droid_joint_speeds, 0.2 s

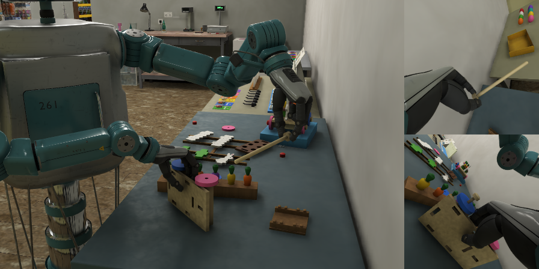R joints 60 0 -80 85 59 -39 -18, 380 219 947, 16 32 -93, -7 95 31, 19, tips 15 29 125, 24 63 125, 7 63 125. L joints 73 39 -38 78 49 -85 25, 632 323 1134, 3 -8 -100, -100 -7 -2, 6, tips 16 -32 124, 16 -60 125, 7 -44 63. Torso joints 363. Base. Camera 1198 -275 1403, -79 53 -32, 56 83 0

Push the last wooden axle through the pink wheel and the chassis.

[0.01, 0.00, 0.00, 0.01, 0.00, -0.01, 0.00, 0.81, 0.000, 0.000, 0.000, 0.000, 0.000, 0.000, 0.000, 0.000, 0.000, -0.18, 0.33, -0.02, 0.74, 0.44, 0.05, -0.53, 1.00, 0.000, 0.000, 0.000, 0.000, 0.000, 0.000, 0.000, 0.000, 0.000, -0.004, 0.000, 0.000, 0.00]
